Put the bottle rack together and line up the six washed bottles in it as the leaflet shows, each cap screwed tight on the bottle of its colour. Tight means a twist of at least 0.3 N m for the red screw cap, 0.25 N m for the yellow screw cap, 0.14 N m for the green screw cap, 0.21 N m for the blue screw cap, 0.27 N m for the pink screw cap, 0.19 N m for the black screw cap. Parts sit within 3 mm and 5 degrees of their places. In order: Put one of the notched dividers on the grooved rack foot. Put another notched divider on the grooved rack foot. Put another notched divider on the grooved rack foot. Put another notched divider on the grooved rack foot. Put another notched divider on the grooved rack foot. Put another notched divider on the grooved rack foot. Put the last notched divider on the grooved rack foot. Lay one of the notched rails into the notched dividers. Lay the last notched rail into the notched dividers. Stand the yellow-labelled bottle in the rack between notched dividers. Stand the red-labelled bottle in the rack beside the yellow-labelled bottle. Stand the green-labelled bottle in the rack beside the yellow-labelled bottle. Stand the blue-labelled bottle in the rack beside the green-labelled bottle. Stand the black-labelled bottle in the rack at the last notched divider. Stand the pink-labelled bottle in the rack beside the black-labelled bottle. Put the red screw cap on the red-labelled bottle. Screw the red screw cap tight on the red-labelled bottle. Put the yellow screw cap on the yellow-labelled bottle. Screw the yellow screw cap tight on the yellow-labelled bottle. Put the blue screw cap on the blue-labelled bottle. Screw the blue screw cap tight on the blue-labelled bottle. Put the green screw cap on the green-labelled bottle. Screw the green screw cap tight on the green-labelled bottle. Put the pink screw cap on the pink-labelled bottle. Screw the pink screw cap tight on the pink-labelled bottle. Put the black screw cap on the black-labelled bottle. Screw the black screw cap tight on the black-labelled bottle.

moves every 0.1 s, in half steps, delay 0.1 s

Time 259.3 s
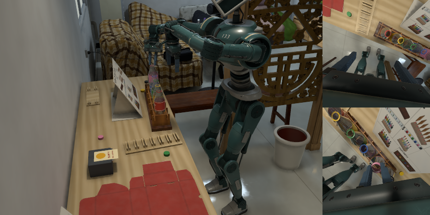C529 R479678709490595472406500533024e529633785 L510650632499600500466500594110e551607571

R498542501e500498500
R500528500e500496500
R500512500
hold
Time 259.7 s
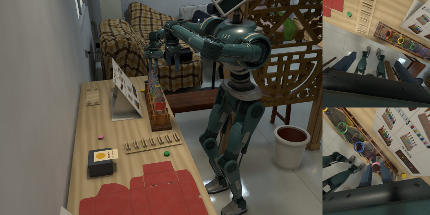C529 R479686709490595471406500534024e530633785 L510650632499600500466500594110e551607571

hold
R500506500502500499500
hold
R501506502502500499520
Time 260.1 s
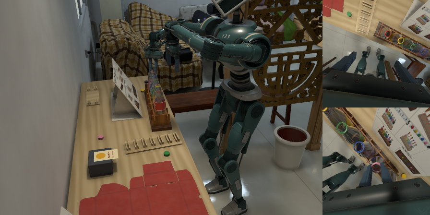C529 R479686709490595472406500534025e529633785 L510650632499600500466500594110e551607571

hold
hold
hold
R500496500 L500502500500502500460
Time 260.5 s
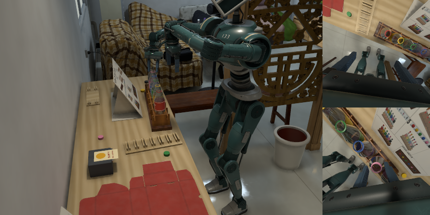C529 R480687709490596472406500534044e529633785 L510650632499600500466500594110e551607571

R500482500 L497512500501510504460
R500462503500500500508 L496524501502520509460
R502446517 L496528501503538516460
R503440537 L493528501504556523500
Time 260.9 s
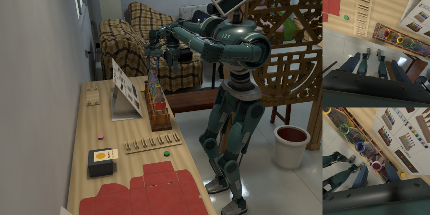C529 R480678712490596472406500534052e530631786 L509655632491600503487496599074e552610568

R504452568504498499500 L492528499501570528500
R505474594509500498500 L490530501498576534500e524526466
R502504602510500496500 L490530504495576537500e526522466
R498530600512500495500 L491530502490576538500
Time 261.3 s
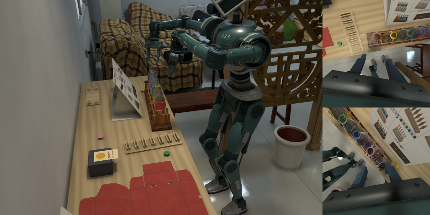C529 R480675731492597478406500533052e540627792 L507661632470595511541502591057e557615561

R494554593512500495500 L491530502485574540500
R490566586510500496500 L490528501480574541500
R490572583510500496500 L491528502476572542500
R489572581510500496500 L491528502474568544500
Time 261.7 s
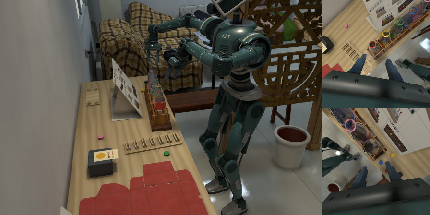C529 R479689749495599485406501533052e546626794 L505667633450585518576533556057e562621555

R492570582511500498500 L491528502470566545500e527516476
R493568583511500498500 L492526499466562546500
R495570582510500496500 L492524499463560549500
R496578575510500496500 L493526501458556550500
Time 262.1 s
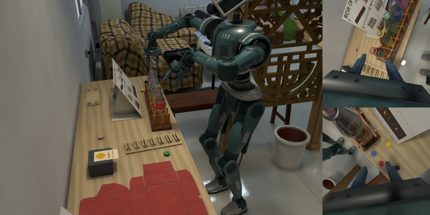C529 R478702764497600491406500533052e547627795 L503672633435572524576564514057e567625551

R498588558511500498500 L493526501456554549500
R499596541511500498500 L493524501454550551500
R500598524509500498500 L492524499451546553500
R499592514506500498500 L493524501450542555500e510532496
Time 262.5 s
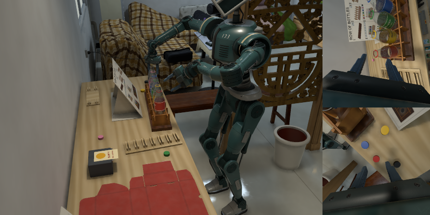C529 R477721774500600498406500533052e542631792 L501678633421554529544583465057e571631549

R500572506 L493524501447538555500e507532499
R500548503 L494524500444534554500e504532502
R500522500501502502500 L494524500441530557500e501536504
R502508499 L494522500441526557500e498538510
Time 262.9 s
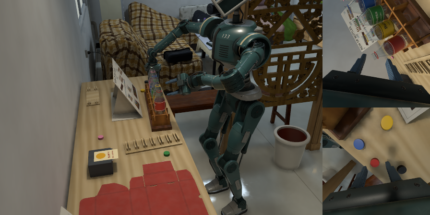C529 R477733774500600500406500534052e538636790 L500684633411530533492564423057e572638549

L496522501439520558500e494536511
L496520501439516558500
L497522500444512552500
L497522500452506545500
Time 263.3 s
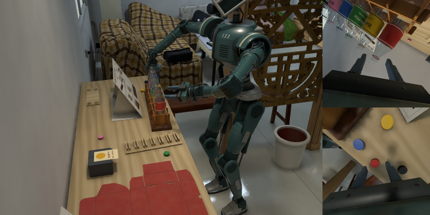C529 R477733774500600500406500534052e538636790 L499688633407508535467518408057e570645552

L497522500464504534500
L497522500479502521500e506538510
L499514498491500511500
hold
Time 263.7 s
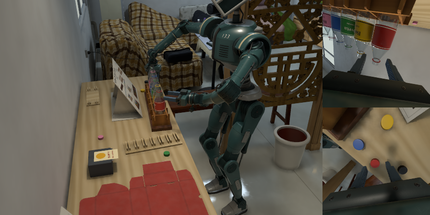C529 R477733774500600500406500534052e538636790 L499692633407500536464500407057e570652554

hold
hold
R504512502
R508524503
R508534503
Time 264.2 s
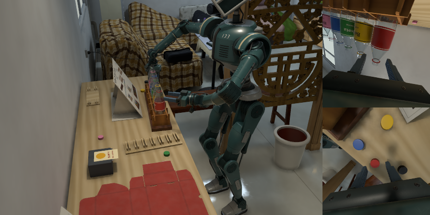C529 R478735775500600500406500534052e538636790 L499692633407500536464500407057e570652554

R506538500
R503536500
R502528499
R501516502
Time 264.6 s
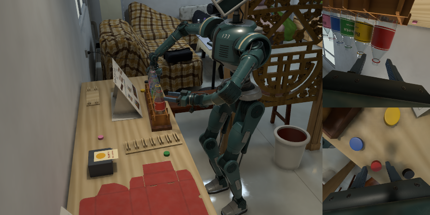C529 R479741775500600500406500534052e536640788 L499692633407500535465500407057e570652554

hold
hold
R500500500500500500460
R500500500500500500460
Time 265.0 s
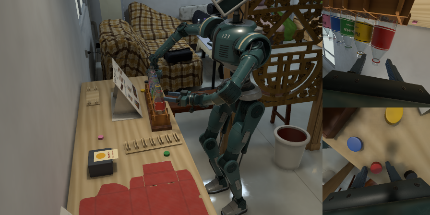C529 R479743775500600500406500534052e536640788 L499692633407500535465500407057e570652554

R500500500500500500460
R500500500500500500460
hold
hold
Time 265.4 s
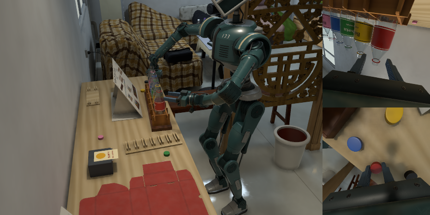C529 R479743775500600500406500534030e536640788 L499692633407500535465500407057e570652554

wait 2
R500480500500500500504 L483496502500500500497
R499458498 L469492504
R492432491 L457492508
R489416481500498500500 L454496514
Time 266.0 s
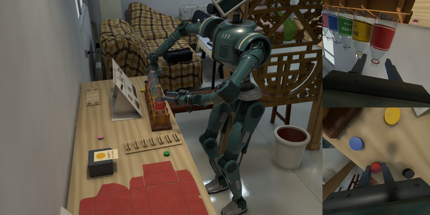C529 R478735774500600500406500534030e538636790 L493691634407500536464500407054e568651555

R477408464500492500500 L457498514
R469414450502484499500 L465500512500500500493
R460424436502470499500 L481500506
R454434429499460498500 L493500501499500498493
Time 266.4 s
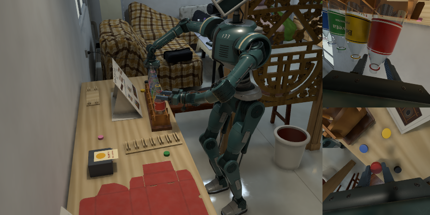C529 R473719766500600501403500525030e537634790 L486691636407499536464500407047e564652559

R451442423499454498500e452506470 L500500500
R451448420502452499500 L500500500500500500493
R455448415501452502500
R460450412500452500500 L500500500500500500493
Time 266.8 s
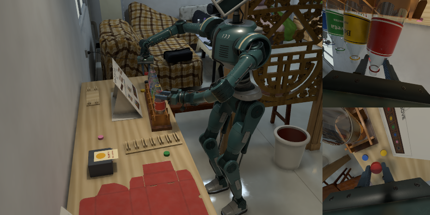C529 R462705748500600501401500487030e527635783 L486691636407500536464500407040e564651559

R469448410500452500500
R478446408500452500500
R491446407500452500500
R501446406502452499500
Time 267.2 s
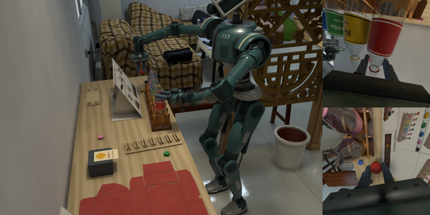C529 R457695731500600501409500458030e517635773 L486691636407500536464500407040e564651559

R511448406500452497500
R519448406499452498500
R527452407499452498500
R532456406500452500500
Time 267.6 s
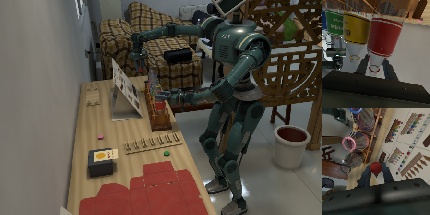C529 R460683709500600501433501426030e510633764 L486691636407500536464500407040e564651559

R536460405500452500500
R539464405499452498500
R542470405499452498500
R546474404499452498500e474486440
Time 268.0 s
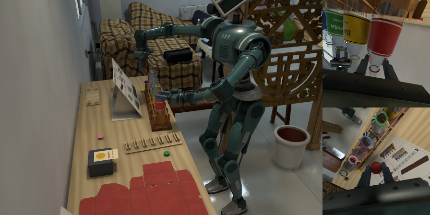C529 R468675689500600501463501407030e504632753 L486691636407500536464500407040e564651559

R548478403499452498500e477488438
R549482404497452500500e479488433
R548488403498452501500e482496428
R546494401500452500500e484498418
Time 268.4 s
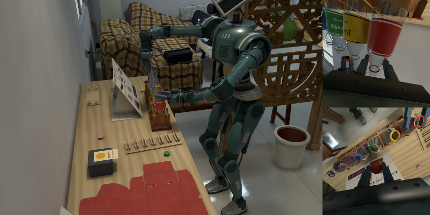C529 R478671668500600500498500400030e499629739 L486691636407500536464500407040e564651559

R542500399499452498500e488496410
R536504399499454498500
R529508400497462500500
R522514406498472501500
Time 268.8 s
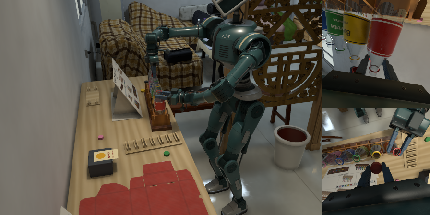C529 R486672647501600500530500405030e497629720 L486691636407500536464500407040e564651559

R513514427498484501500
R506512452
R502506477
hold
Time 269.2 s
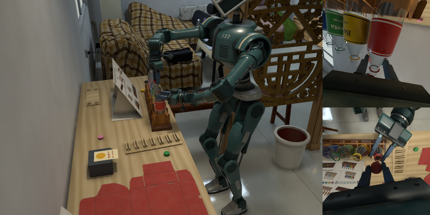C529 R487674636500600500537500407030e498629709 L486691636407500536464500407040e564651559

R500500500
hold
R501504502500500500490
R507516502
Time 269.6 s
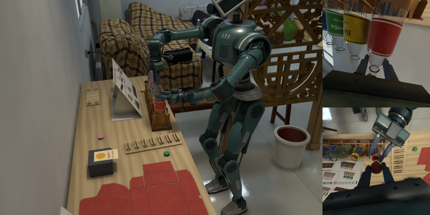C529 R488674635500600500537500407030e498629709 L486691636407500536464500407040e564651559

R514532504
R511540504
R507538502
R503530500
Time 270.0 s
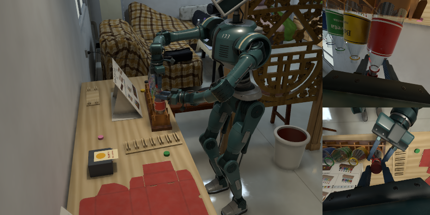C529 R490681636500600500537500407030e498633710 L486691636407500536464500407040e564651559

R502524499501508502500
R500514500501544502500
R498506501500584500500
R498506501500606500500
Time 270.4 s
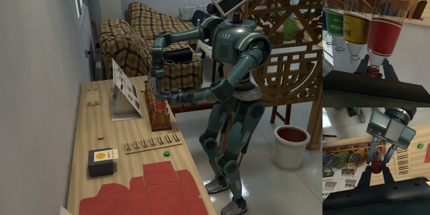C529 R490684636500600500498500400030e498635710 L486691636407500536464500407040e564651559

R498506501500612500500
R500506500500612500500
R500504500500610500500
R498504501500610500500
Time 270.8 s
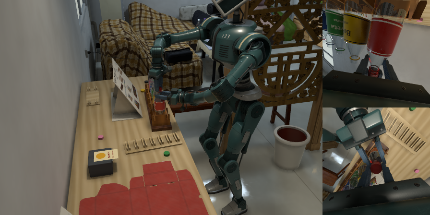C529 R490684636500600500434500425030e499636710 L486691636407500536464500407040e564651559

R498504501500612500500
R500504500500612500500
R500504500500612500500e503518497
R500504500500612500500
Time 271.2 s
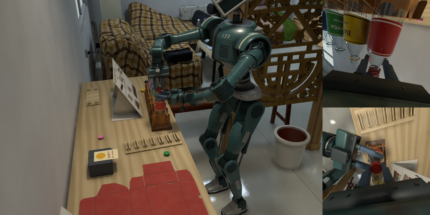C529 R490684636499600500400499495030e499638710 L486691636407500536464500407040e564651559

R498504501500612500500
R498504501500610500500
R498504501500610500500
R500504500500612500500
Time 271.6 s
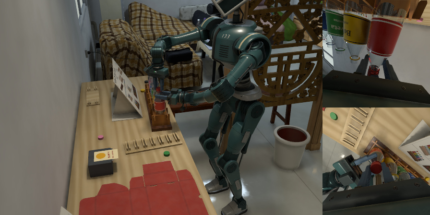C529 R490684636499600500434500575030e499641710 L486691636407500536464500407040e564651559

R500504500500612500500
R500504500500612500500
R498504501500612500500e500500503
R498504501500612500500
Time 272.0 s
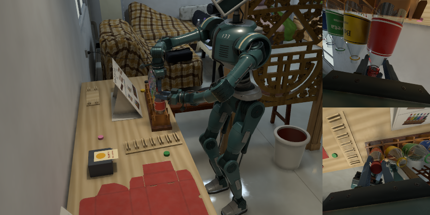C529 R490684636499600500508500600030e500642709 L486691637407500536464500407040e564651559

R498502501500610500500
R500502500500610500500
R500502500500612500500
R500502500500612500500
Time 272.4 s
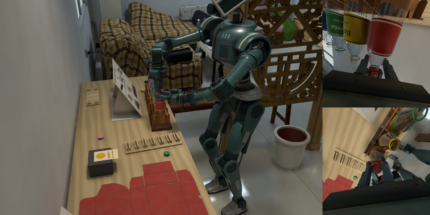C529 R490684636500600500571500571030e500644709 L486691636407500536464500407040e564651559

R498502501500604500500
R498502501500566500500
hold
hold
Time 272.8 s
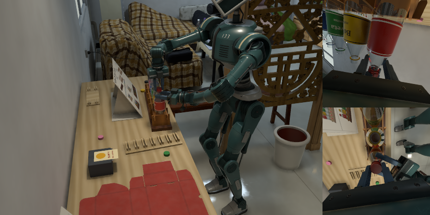C529 R490684636500600500596500529030e501645709 L486691637407500536464500407040e564651559

hold
R500502500501500502510
R500502500501500502509
R500500500500500500500 L502500499
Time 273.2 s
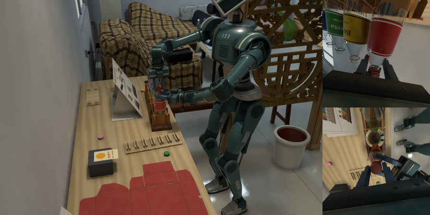C529 R490685636499600500596501529039e501645709 L486691636407500536464500407040e564651559

hold
R500500500500476500500
R500500500500434500500
R500500500500404500500
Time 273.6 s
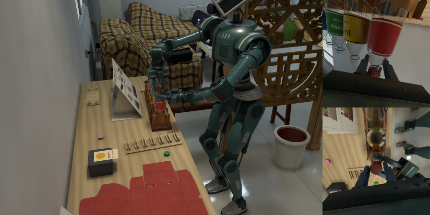C529 R490685636499600500588500548039e500645709 L486691636407500536464500407040e564651559

R500498500500394500500
R500500500500392500500
R500500500500390500500
R500500500500390500500
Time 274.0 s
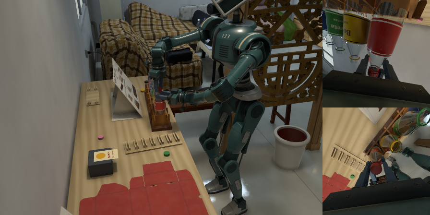C529 R490685636499600500518500598039e500642710 L486691636407500536464500407040e564651559

R500500500500392500500
R500500500499392498500
R500498500499390498500
R500500500500390500500
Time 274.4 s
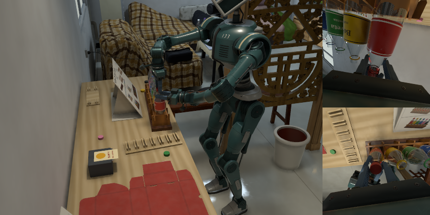C529 R490685636500600500443500582039e499639710 L486691636407500536464500407040e564651559

R500500500500392500500
R502500499500392500500
R499500498500392500500
R500500500500392500500
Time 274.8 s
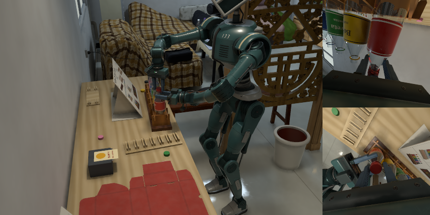C529 R490685636500600500402499517039e499637710 L486691636407500536464500407040e564651559

R500500500500392500500
R500500500500390500500
R500500500500390500500
R500498500500392500500
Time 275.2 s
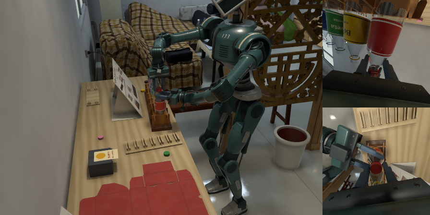C529 R490685636499600500413500450039e498635710 L486691636407500536464500407040e564651559

R500500500500392500500
R500500500499392498500
R500500500500392500500
R500500500500392500500
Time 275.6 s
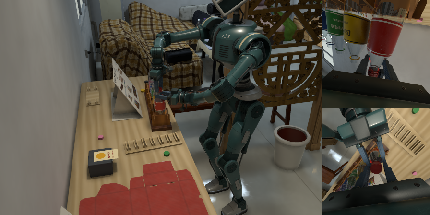C529 R490685636499600500484500401039e498634711 L486691636407500536464500407040e564651559

R500500500500390500500
R500500500500414500500
R500500500500456500500
hold
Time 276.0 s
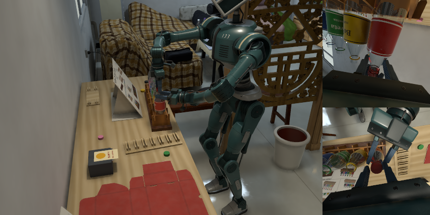C529 R490685636499600500532500405039e498633711 L486691636407500536464500407040e564651559

hold
R500500500500502500461
hold
hold
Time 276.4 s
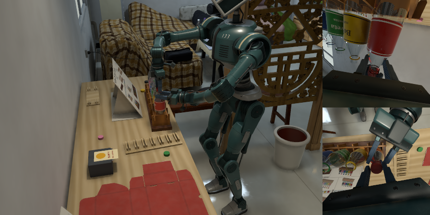C529 R490685636499600500532500405031e498633711 L486691636407500536464500407040e564651559

hold
R500500500500524500500
R500500500500564500500
R500500500500596500500
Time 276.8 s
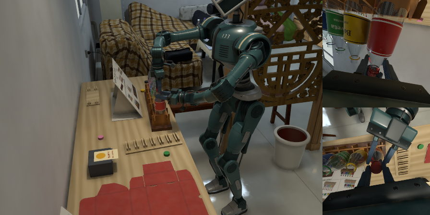C529 R490685636499600500503500400030e498633711 L486691636407500536464500407040e564651559

R500500500500608500500
R500500500500608500500
R500500500500608500500
R500500500500608500500
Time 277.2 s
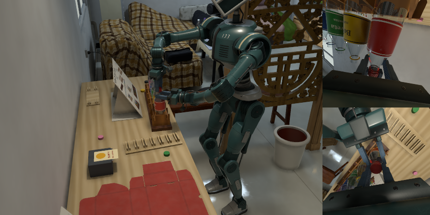C529 R490685636500600500438500421030e498634710 L486691636407500536464500407040e564651559

R500500500500608500500e502514499
R500500500500608500500
R500500500500610500500
R500498500498610501500
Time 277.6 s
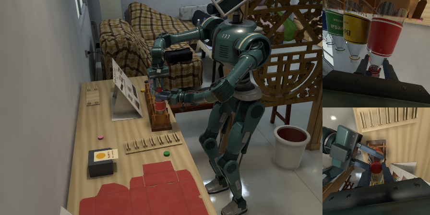C529 R490685636500600500400500498030e499636710 L486691636407500536464500407040e564651559

R500500500498608501500
R499500498500608500500
R499500498500608500500
R500500500501608502500
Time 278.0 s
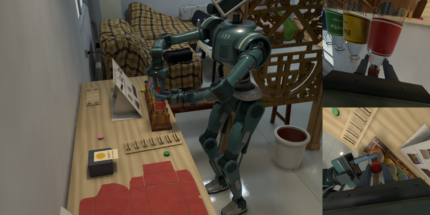C529 R490685636500600500422500562030e499638710 L486690636407500536464500407040e564651559

R498498501501608502500
R497498500500610503500
R497498500498612501500
R500498500498590501500
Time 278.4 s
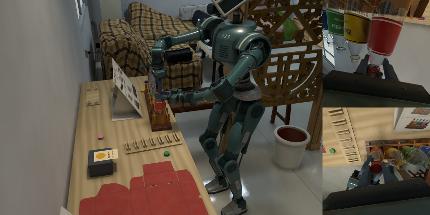C529 R490685636500600500496500600030e499640710 L486690637407499537463500407039e564651559

R500498500500548500500
hold
L500508497499498498493
hold
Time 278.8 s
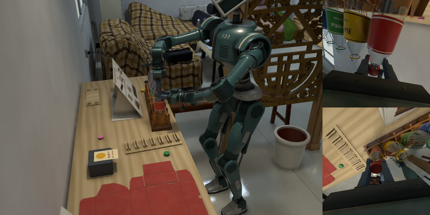C529 R490685636500600500508500600030e499640710 L486690637407499536464500407037e564651559

L500508497499498498493
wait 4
R498496501
R498494501
hold
hold
R500494500500500500512 L502508499500498497518
hold
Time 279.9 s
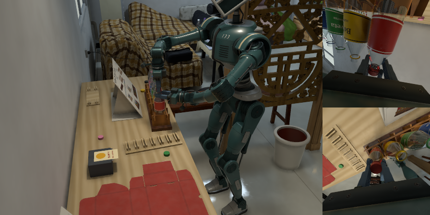C529 R490685636500600500508500600030e499640710 L486690637407499536464500407037e564651559

hold
hold
hold
hold
R500502500
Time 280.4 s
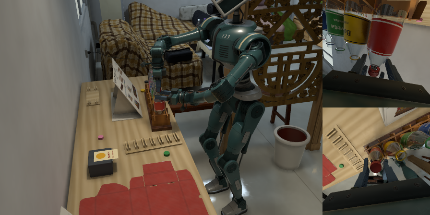C529 R490684636500600500508500600042e499640710 L486691636406500535465500406055e564651559

hold
R500504500
R500504500
hold
hold
